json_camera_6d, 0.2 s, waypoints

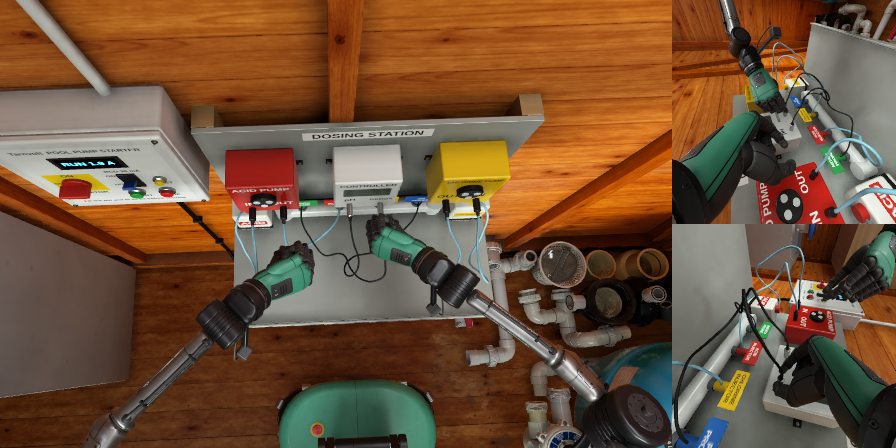R 97 -8 995, -9 -68 73, -99 2 -11, 5, tips 15 32 124, 15 61 126, 7 44 74, -10 40 66, -22 39 59. L -83 52 914, -4 -58 81, -100 4 -2, 10, tips 15 -29 124, 15 -65 125, 6 -43 74, -10 -40 66, -21 -39 59. Camera 1156, 1 -26 -97
{"right": {"position": [0.097, -0.008, 0.995], "rotation": [-0.059, 0.736, 0.674, -0.994, 0.017, -0.106], "gripper": 0.005, "thumb": [0.015, 0.032, 0.124], "index": [0.015, 0.061, 0.126], "middle": [0.007, 0.044, 0.074], "ring": [-0.010, 0.040, 0.066], "little": [-0.022, 0.039, 0.059]}, "left": {"position": [-0.083, 0.052, 0.914], "rotation": [0.020, 0.811, 0.584, -0.999, 0.040, -0.022], "gripper": 0.010, "thumb": [0.015, -0.029, 0.124], "index": [0.015, -0.065, 0.125], "middle": [0.006, -0.043, 0.074], "ring": [-0.010, -0.040, 0.066], "little": [-0.021, -0.039, 0.059]}}

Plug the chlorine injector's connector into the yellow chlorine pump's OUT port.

{"right": {"position": [0.096, -0.008, 0.993], "rotation": [-0.060, 0.735, 0.675, -0.994, 0.017, -0.107], "gripper": 0.000, "thumb": [0.015, 0.036, 0.124], "index": [0.016, 0.056, 0.126], "middle": [0.006, 0.044, 0.074], "ring": [-0.010, 0.040, 0.065], "little": [-0.021, 0.039, 0.059]}, "left": {"position": [-0.083, 0.052, 0.914], "rotation": [0.020, 0.812, 0.584, -0.999, 0.040, -0.022], "gripper": 0.011, "thumb": [0.015, -0.029, 0.124], "index": [0.015, -0.065, 0.125], "middle": [0.006, -0.043, 0.074], "ring": [-0.010, -0.040, 0.066], "little": [-0.021, -0.039, 0.059]}}
